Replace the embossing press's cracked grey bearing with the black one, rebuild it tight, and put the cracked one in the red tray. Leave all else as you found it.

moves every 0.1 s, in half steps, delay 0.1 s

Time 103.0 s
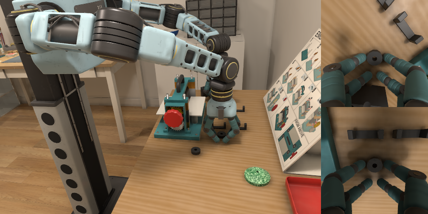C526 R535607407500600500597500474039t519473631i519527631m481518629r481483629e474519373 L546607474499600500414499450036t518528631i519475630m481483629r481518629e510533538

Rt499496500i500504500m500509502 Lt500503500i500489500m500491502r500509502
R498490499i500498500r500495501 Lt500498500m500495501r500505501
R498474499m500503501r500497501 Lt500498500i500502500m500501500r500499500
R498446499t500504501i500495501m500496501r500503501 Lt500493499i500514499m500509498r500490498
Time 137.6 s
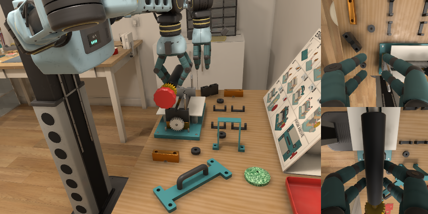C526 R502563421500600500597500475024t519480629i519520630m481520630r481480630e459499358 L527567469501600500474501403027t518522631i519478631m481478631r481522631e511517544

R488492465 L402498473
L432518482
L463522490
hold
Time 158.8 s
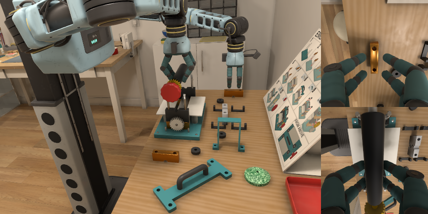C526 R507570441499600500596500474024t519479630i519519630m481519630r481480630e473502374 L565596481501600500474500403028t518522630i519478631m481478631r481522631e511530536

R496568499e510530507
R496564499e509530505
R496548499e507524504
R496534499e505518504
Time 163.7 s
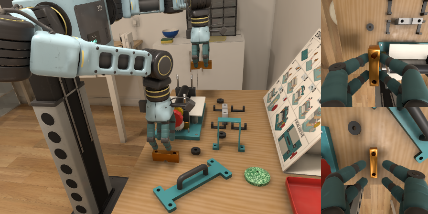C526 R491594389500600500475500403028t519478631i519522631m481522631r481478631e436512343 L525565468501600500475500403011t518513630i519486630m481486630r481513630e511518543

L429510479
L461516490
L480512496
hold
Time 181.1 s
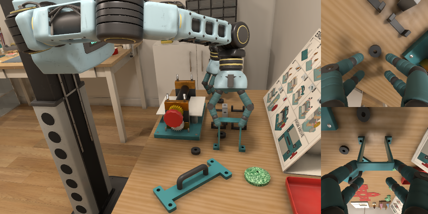C526 R536584392490593464597500474059t519464631i519539632m481527631r481474631e476510377 L547600474499600500410499457038t518527631i519473631m481473631r481527631e510531540

Rt500535487i500448477m500459477r500541476
Rt500537485i500445472m500460475r500540474
Rt500541483i500441468m500473481r500527481
Rt500540484m500476484r500523485
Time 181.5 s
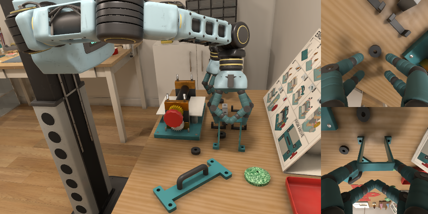C526 R536584392490593464597500474054t519467630i519538631m481506623r481496622e476510377 L547600474499600500410499457038t518527631i519473631m481473631r481527631e510531540

R498486499i500442469
R498472499r500523484
R497442501
R493418502
R485394508
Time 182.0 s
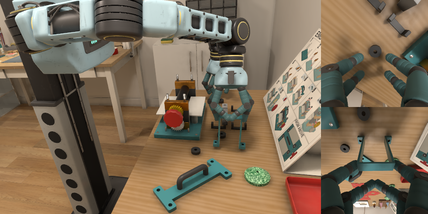C526 R536579392490593464597500474054t519467630i519538631m481505624r481496623e476507377 L547600474499600500410499457038t518527631i519473631m481473631r481527631e510531540

R472386514e483440493
R455388530
R437398541
R418414552499500502500
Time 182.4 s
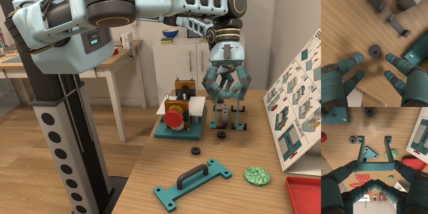C526 R532562394491593464597499474054t519467630i519538631m481505624r481496623e472497374 L547600474499600500410499457038t518527631i519473631m481473631r481527631e510531540

R406432558
R398444564
R395452565e476464490
R395460565e477452501
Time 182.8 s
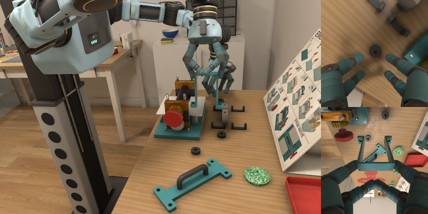C526 R518551404491593463597499475054t519467630i519538631m481505624r481496623e467491371 L547600474499600500410499457038t518527631i519473631m481473631r481527631e510531540

R401468561e479452508
R419484550e485464508
R440498536
R464506520
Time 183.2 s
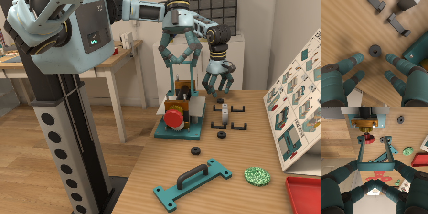C526 R503546413491593463597499475054t519467630i519538631m481505624r481496623e464484372 L547600474499600500410499457038t518527631i519473631m481473631r481527631e510531540

hold
R492502504502500501500
R495500503502500501500
R497498501
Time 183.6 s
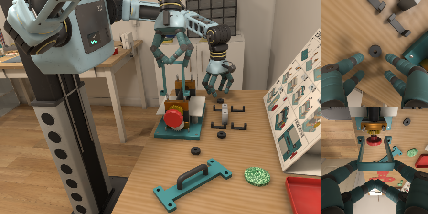C526 R500547415491593463597500475054t519467630i519538631m481505624r481496623e464484372 L547600474499600500410499457038t518527631i519473631m481473631r481527631e510531540

hold
R496506499
R494516500499498497500
R492536499497496497500
R494556500
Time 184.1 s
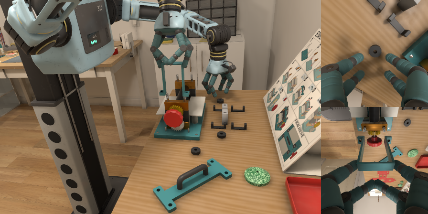C526 R500548415491593463597500475054t519467630i519538631m481505624r481496623e464485372 L547600474499600500410499457038t518527631i519473631m481473631r481527631e510531540

R496572501
R497584501t499539485i501442468r500524483
R497588501
R496590501e521534507
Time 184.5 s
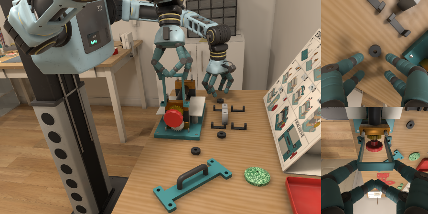C526 R500560415492592462597499476054t519467630i519538631m481505624r481496623e468490372 L547600474499600500410499457038t518527631i519473631m481473631r481527631e510531540

R496580499
R496566499
R496550499
R497534501
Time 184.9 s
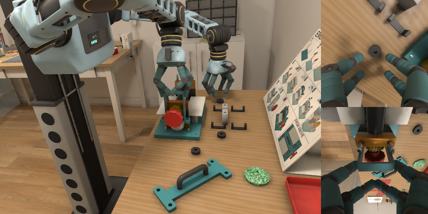C526 R500573415492592462597499476054t518467630i519538631m481506624r481496624e470495373 L547600474499600500410499457038t518527631i519473631m481473631r481527631e510531540

R497528501
R497526501
R498526499
R496524499
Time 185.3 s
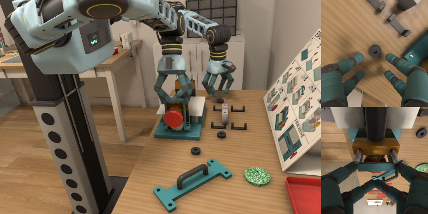C526 R500578415492592462597499476054t518467630i519538631m481506624r481496624e471497374 L547600474499600500410499457038t518527631i519473631m481473631r481527631e510531540

R496518499t500521495i501466490m500486492r500513492
R498510499t500499500i500499500m500501500r500501500
Rt500498500i500502500m500502500r500498500
Rt500496500i500504500m500504500r500496500
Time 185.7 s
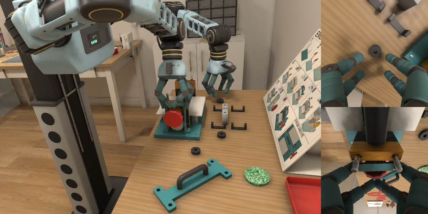C526 R500581415492592462597499476058t518465630i519539631m481507625r481495624e472498374 L547600474499600500410499457038t518527631i519473631m481473631r481527631e510531540

Rt500491500i500510500m500517503r500482504
Rt500485500i500515499m500530505r500469506
Rt500489501i500509500m500530506r500469506
Rt500499501i500501500m500522504r500476504
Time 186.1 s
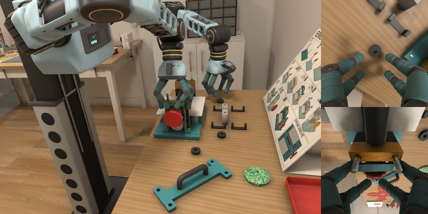C526 R500581415492592462597499476079t518454630i519550631m481526629r481476629e472498374 L547600474499600500410499457038t518527631i519473631m481473631r481527631e510531540

Ri500494500m500512501r500486501
Ri500493500m500506500
Rm500504500r500496500
hold
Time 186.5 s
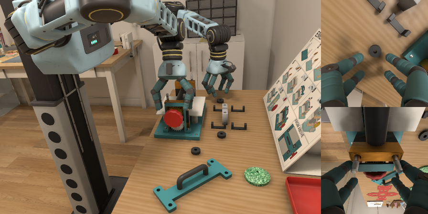C526 R500581415492592462597499476075t518456631i519546631m481542631r481458631e472498374 L547600474499600500410499457038t518527631i519473631m481473631r481527631e510531540

hold
R498484499
R497466501
R497442501
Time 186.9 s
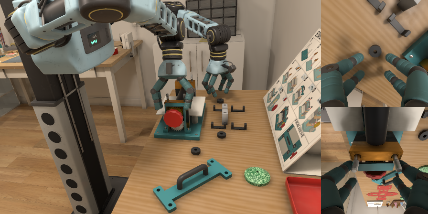C526 R500579415492592463597499476073t518456631i519545631m481544631r481456631e471497373 L547600474499600500410499457038t518527631i519473631m481473631r481527631e510531540

R497430495501502498500t500505500i500494500m500494500r500505500
R502440469506512494500t500511500i500488500m500488500r500511500
R507460439510526488500t500511500i500488500m500488500r500512500
R509486413516536484500t500512500i500488500m500488500r500512500e434500424
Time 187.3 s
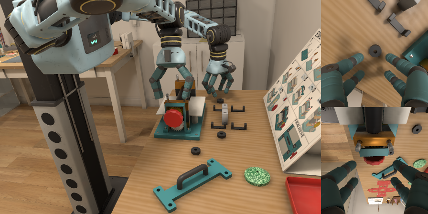C526 R500570411493594465596496471056t518464631i519536631m481535631r481464631e466493368 L547600474499600500410499457038t518527631i519473631m481473631r481527631e510531540

R512508397518542483500t500512500i500488500m500488500r500512500e427512420
R513520393518546483500t500506500i500495500m500496500r500505500
R513526393520546483500t500510497i500484496m500484496r500516496
R513530395519548485500t500504500i500495500m500495500r500505500
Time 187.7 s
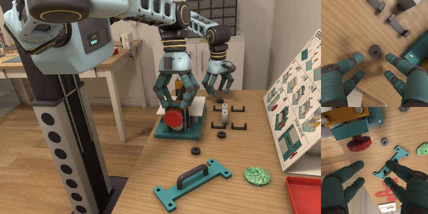C526 R503572395495597477585492449035t518475631i519526631m481526631r481474631e454496355 L547600474499600500410499457038t518527631i519473631m481473631r481527631e510531540

R511532392519546487500t500504499i500494499m500494499r500506499
R513534393519546487500t500515495i500479492m500479492r500521492
R513536395518546489500t500500501i500501501m500502501r500499501
R511546401518544491500
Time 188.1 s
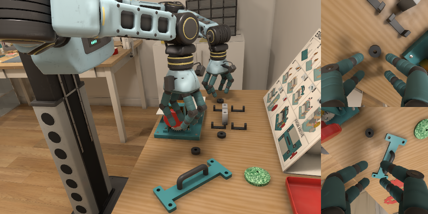C526 R505577379497599489569494428008t518486628i519511627m481510627r481489627e443502347 L547600474499600500410499457038t518527631i519473631m481473631r481527631e510531540

R510556411517540493500t500492503
R508566429514532494500e479530487
R506570447510524495500e494526494
R502562469m500501500e504518499
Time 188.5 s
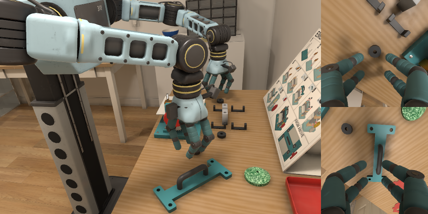C526 R507587366499600499553500415027t518478631i519521631m481522631r481479631e438508344 L547599474499600500410499457038t518527631i519473631m481473631r481527631e510531540

R499548485503508499500r500499500
R499530496
hold
hold
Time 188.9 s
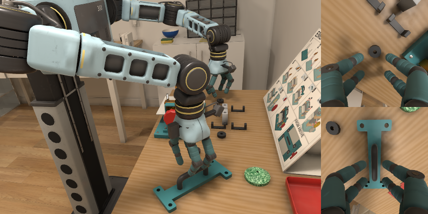C526 R507594364499600500550501413027t518478631i519522631m481522631r481478631e439510344 L547600474499600500410499457038t518527631i519473631m481473631r481527631e510531540

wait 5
R499498504
hold
hold
hold
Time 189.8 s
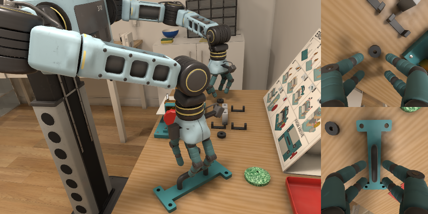C526 R507594364499600500550501414027t518478631i519522631m481522631r481478631e439510344 L547600474499600500410499457038t518527631i519473631m481473631r481527631e510531540

R499510502499500497500
R499524502
R499540502
R497546501
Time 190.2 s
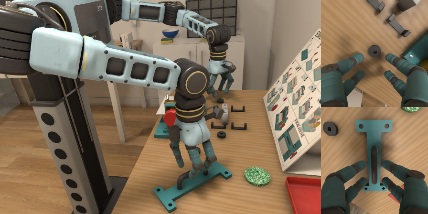C526 R507597364500600500550500413027t518478631i519522631m481522631r481478631e440511345 L547599474499600500410499457038t518527631i519473631m481473631r481527631e510531540

R497540501e513522504
R497530501e506526500
R497516501e504520501
R497508501
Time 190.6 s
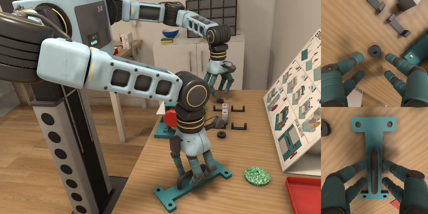C526 R508602364500600500550500413027t518478631i519522631m481522631r481478631e441514345 L547599474499600500410499457038t518527631i519473631m481473631r481527631e510530540

hold
Rt500505500i500495500m500495500r500506500
hold
Rt500505500i500495500m500495500
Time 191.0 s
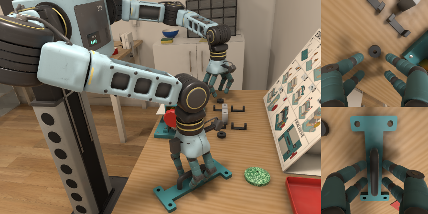C526 R507603364500600500550500413021t518482631i519519631m481519631r481481631e441514345 L547600474499600500410499457038t518527631i519473631m481473631r481527631e510531540

Rt500505500i500495500m500495500r500506500
Rt500505500i500495500m500495500r500506500
Rt500505500i500495500m500495500r500506500
Rt500504500i500495500m500495500
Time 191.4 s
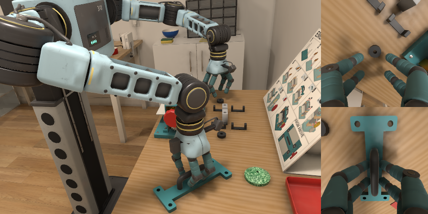C526 R507603364500600500550500413010t518487631i519514631m481514631r481488631e441514345 L547600474499600500410499457038t518527631i519473631m481473631r481527631e510531540

Rt500503499i500495498m500495498r500506498
Rt500510495i500485493m500485493r500516492
Rt500504499i500495498m500495498r500506498
Rt500507497i500489495m500489495r500512494
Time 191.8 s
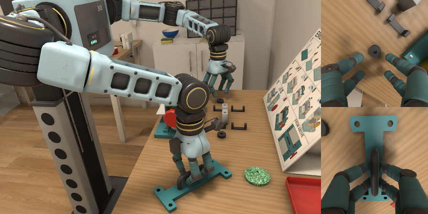C526 R507603364500600500550500413000t518493629i519507629m481508629r481494629e441515345 L547600474499600500410499457038t518527631i519473631m481473631r481527631e510531540

Rt500509496i500486493m500484492r500515492
R497492501500498500500i500487494m500485493r500514493
R497476501t500506497i500489495m500489495r500511495
R499454502t500505498i500492496m500491496r500509495
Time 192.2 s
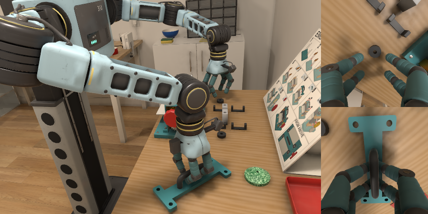C526 R507603364500600500551500414000t518494629i519505628m481506629r481495629e440514345 L547600474499600500410499457038t518527631i519473631m481473631r481527631e510531540

R499420502t500504499i500493497m500493497r500508497
R499390502t500503499i500494498r500507497
R498366508i500495498m500494498r500506497
R497356516500496500500t500502499i500497499m500496499r500504498
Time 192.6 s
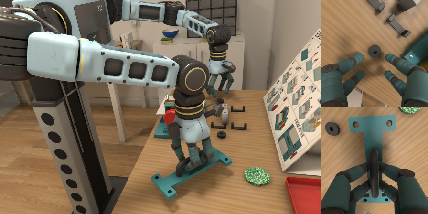C526 R508588364501600500551499414000t518493629i519506629m481507629r481495629e436510343 L547600474499600500410499457038t518527631i519473631m481473631r481527631e510531540

R498360539499490502500t500501500i500499499m500498499r500502499e498454506
R498374566499482502500t500499500i500501500m500499500r500501500
R500402599499474502500m500501500r500501500
R498428625499466502500t500499500i500501500r500499500
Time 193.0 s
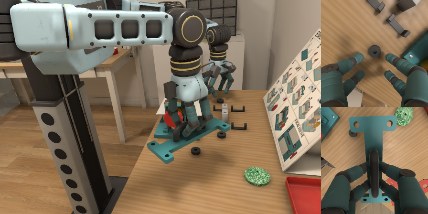C526 R508568372501600500558499418000t518492630i519507629m481508630r481493630e436504344 L547600474499600500410499457038t518527631i519473631m481473631r481527631e510531540

R499454640499462502500r500501500
R499468649499458502500t500502499i500497499m500496498r500504498
R498476651502458501500t500504499i500493498m500493497r500507497e577470548
R497480652502458501500t500505498i500492496m500492496r500508496e581470555
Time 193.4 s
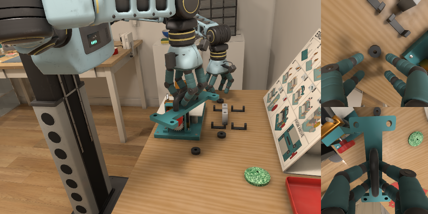C526 R508562395500600499574499433000t518492630i519507630m481508630r481494630e446499350 L547600474499600500410499457038t518527631i519473631m481473631r481527631e510531540

R497482652502458501500i500493497m500492497e581472562
R497482652502458501500t500503499i500495498m500494498r500506498e586476574
R497482652502458501500i500497499m500496499r500504499e583480581
R497484652502458501500t500502500e581482589
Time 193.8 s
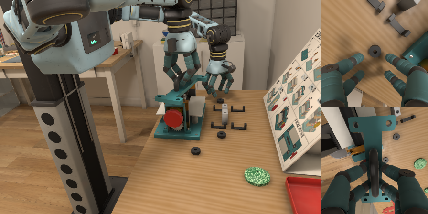C526 R508559418500600499587499451000t518493630i519507629m481508630r481494630e459494360 L547600474499600500410499457038t518527631i519473631m481473631r481527631e510531540

R497494648502460501500t500501500i500498499m500497499r500503499
R497506640502462501500i500499500m500499499r500502499
R497522608503470499500t501500500i500501500r500501499
R498534573503480499500t500499500m500501500r500500499
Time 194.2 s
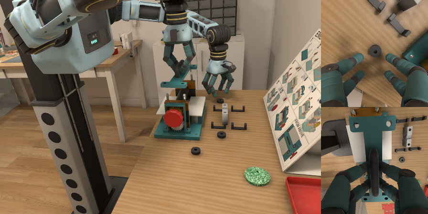C526 R508559440500600499595500470000t518492630i519508630m481509630r481493630e471493375 L547600474499600500410499457038t518527631i519473631m481473631r481527631e510531540

R497530537r500499500
hold
Rm500499500r500501500
Rt500502499i500497499m500496499r500504499
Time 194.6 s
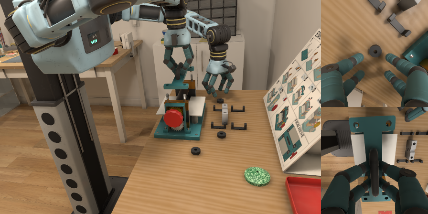C526 R508563445500600500597500475002t518491630i519509630m481510630r481492630e473495378 L547600474499600500410499457038t518527631i519473631m481473631r481527631e510531540

Rt500503499i500495498m500495498r500505498
Rm500495498
hold
Ri500498499m500498499r500503499
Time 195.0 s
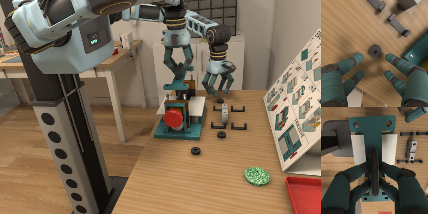C526 R508563445500600500597500475000t518492630i519508630m481509630r481493630e473495378 L547600474499600500410499457038t518527631i519473631m481473631r481527631e510531540

R497498497t500501500i500499500m500499500r500501500
hold
Rt500499500i500500501m500499500r500501500
Rm500500499r500500499
Rm500500499
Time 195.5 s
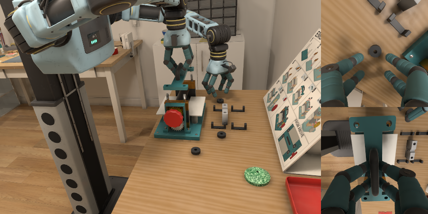C526 R508563445500600500597500475002t518491631i519509631m481510631r481492631e473495378 L547600474499600500410499457038t518527631i519473631m481473631r481527631e510531540

Ri500500499m500501500
R498498499t500501500i500499499m500499500r500501500
R498502499503500499500t500504498i500495497m500495498r500505498
R499510497506504496500t500505498i500492496m500491497r500508497
